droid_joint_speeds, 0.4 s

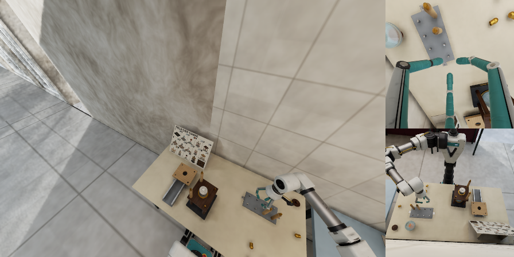R joints 92 55 -89 100 -89 91 93, 500 -228 228, -1 2 -100, -67 75 2, 34, tips 0 -24 200, 20 11 199, -21 12 200. Torso joints 403. Base. Camera 59 32 1149, 61 36 -71, 50 -87 -1

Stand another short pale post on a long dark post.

[-0.16, 0.20, -0.02, -0.17, -0.12, -0.15, -0.37, 0.80, 0.000, 0.000, 0.000, 0.000, 0.000, 0.000, 0.000, 0.000, 0.000, 0.000, 0.000, 0.000, 0.000]
